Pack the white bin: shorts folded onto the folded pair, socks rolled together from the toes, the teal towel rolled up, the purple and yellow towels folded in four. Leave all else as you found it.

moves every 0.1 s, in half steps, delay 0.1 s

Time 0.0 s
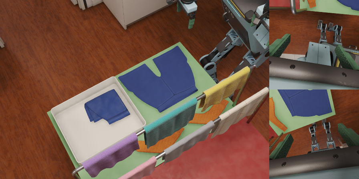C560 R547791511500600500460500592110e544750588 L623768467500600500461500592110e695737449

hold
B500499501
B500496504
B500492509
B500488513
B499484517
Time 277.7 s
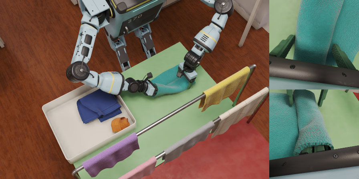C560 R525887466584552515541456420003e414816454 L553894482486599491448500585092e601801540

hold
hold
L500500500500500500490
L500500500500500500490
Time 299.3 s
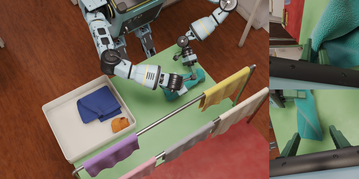C560 R546854453527587541551523417072e457794453 L568875477530550418474586543014e610806551

R514496508503498503500 L506490487475500487500e497544507
R514496508503500503500 L507490485476500485500e496548509
R512496508 L505494489480500487500
R508498506 L503496493484500491500
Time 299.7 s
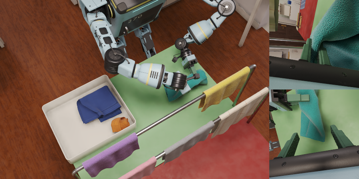C560 R549853455524587542551526418078e461794454 L569874474534532412484595527014e609815552

R504498502499500502500
R500500500499500502503 L501500498496500498500
R500500500500500500500
hold
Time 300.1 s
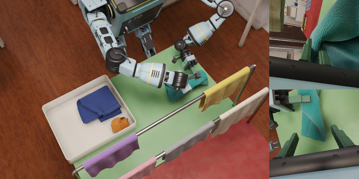C560 R550853456523588542550526418081e463794455 L569873473535525410486597522014e608818552

hold
hold
R504518506498498504500
R505536513497498507503
R506544516494498508500e523508508
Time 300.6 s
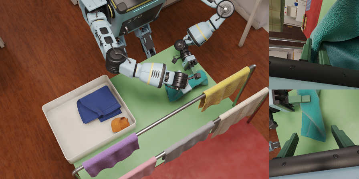C560 R550854456523588542550526418081e464795455 L569873473535525410486597522014e608818552

R507542514494496508504e526504511
R507540514494496508500
R505538513494498508500
R503522508
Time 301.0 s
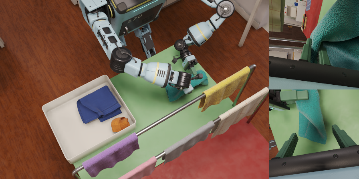C560 R551864460516591539551526418085e469797457 L569873473535526410486597522014e608818552

R501508503
hold
hold
R503508499505498504503
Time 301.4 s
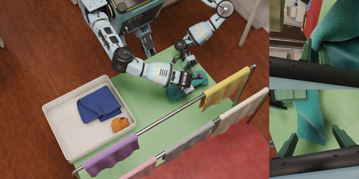C560 R552866461514592537550526418085e470798458 L569873473535526410486597522014e608818552

R508516497512498508508
R513526501517500512500
R512530503520500513500
R511536509519500511500
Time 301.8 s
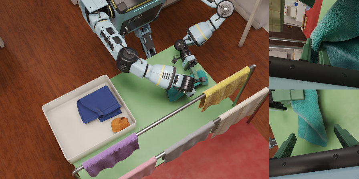C560 R553870460508589545549535420093e477803462 L569873473535526410486597522014e608818552

R509538513516500509500
R504540520510500507500
R499542526505500504503
R496534523
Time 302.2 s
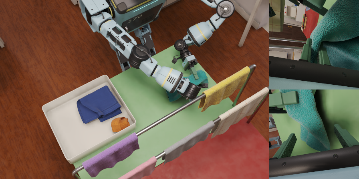C560 R554879464502583556546549426093e490814473 L569873473535526410486597522014e608818552

R497524516502500501500
R498514510
hold
hold
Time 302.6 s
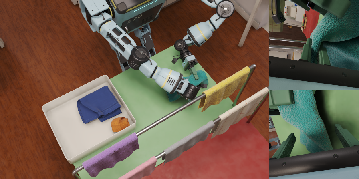C560 R554885468501582557546550427096e489817473 L569873473535526410486597522014e608818552

hold
hold
R502500496500500500483
R502500495500500500467
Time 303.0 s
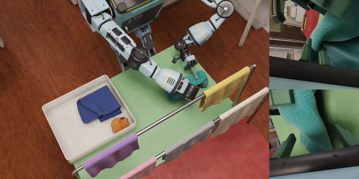C560 R554884468501582557546550427096e489817473 L569873473535526410486597522014e608818552

R502502496
R502502496498500499466
R502502496
R502502496500500500490
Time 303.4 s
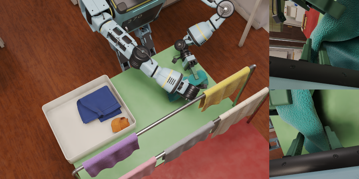C560 R554885467501583556546550426046e490817475 L569873473535526410486597522014e608818552

R503502497500500500490
R505502498500500500490
hold
R499500502500500500497
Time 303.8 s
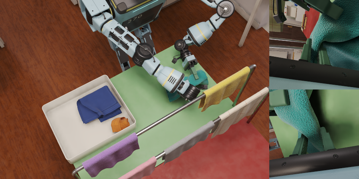C560 R555885466501582557546550426031e494819479 L569873473535526410486597522014e608818552

Re499498497
hold
hold
hold
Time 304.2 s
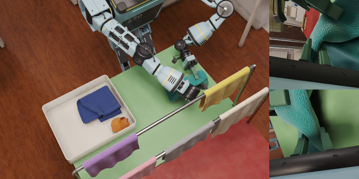C560 R554885466501583556546550426028e495818480 L569873473535526410486597522014e608818552

hold
R501500498500500500495
Re501500498
R502500501500500500495
R500500500500500500495
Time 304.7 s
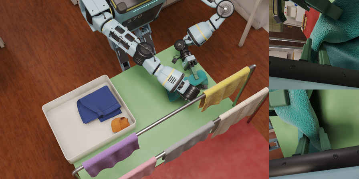C560 R555885466501583556546550426023e495819480 L569873473535526410486597522014e608818552

Re501500503
R498500499500500500495
hold
R500502500500500500495
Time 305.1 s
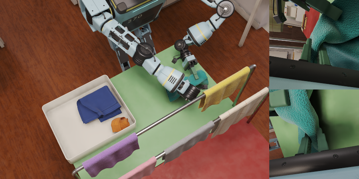C560 R555885466501582557546550426015e495818480 L569873473535525410486597522014e608818552

hold
R500500500500500500497
hold
R498500499500500500497
R498502499500500500497
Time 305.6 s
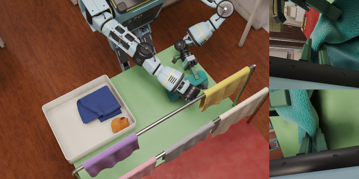C560 R555885466501582557546550426011e495819480 L569873473535526410486597522014e608818552

R501500498500500500497
hold
R500502500499500502497
Re496500498
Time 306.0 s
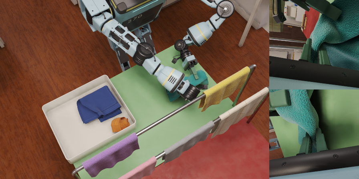C560 R555885466501582557546550426011e495819480 L569873473535526410486597522014e608818552

R501500498500500500500
hold
R500500500
hold
